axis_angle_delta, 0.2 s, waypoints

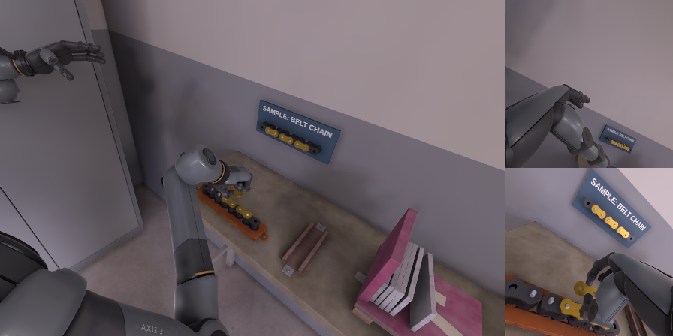R 553 -358 77, 15 -9 -98, 77 -62 18, 7, tips 17 29 108, 25 59 109, 6 45 64, -14 43 56. L 628 126 365, -3 -98 -19, -92 10 -39, 96, tips 17 13 122, 29 -106 123, 6 -107 125, -18 -107 121. Base. Camera 33 -461 568, 80 10 -60, 20 -97 10

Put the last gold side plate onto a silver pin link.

right position: 1.2 6.3 -1.6; rotation: 0.48 0.87 -0.10 10.1; gripper: 0.0; thumb: 0.1 0.7 -0.3; index: 0.0 -0.6 -0.4; middle: 0.0 0.0 0.0; ring: 0.0 0.0 0.0
left position: -0.1 0.1 0.0
base: 0.0 0.0 0.0
